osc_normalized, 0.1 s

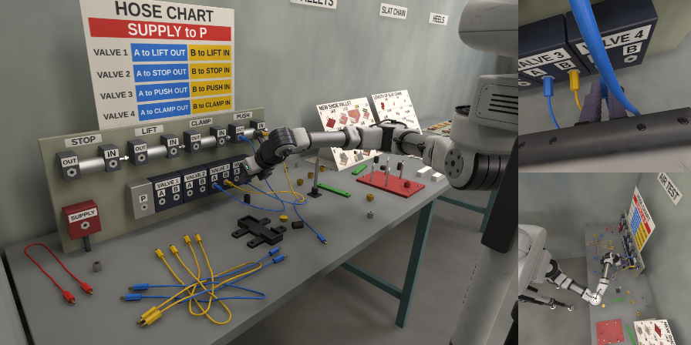R 805 221 97, 68 13 -72, 18 -98 -1, 11. Base. Camera -50 710 504, 79 -50 -36, -53 -85 2

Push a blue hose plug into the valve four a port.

[0.015, 0.000, -0.001, 0.000, 0.000, 0.000, 0.99, 0.000, 0.000, 0.000]
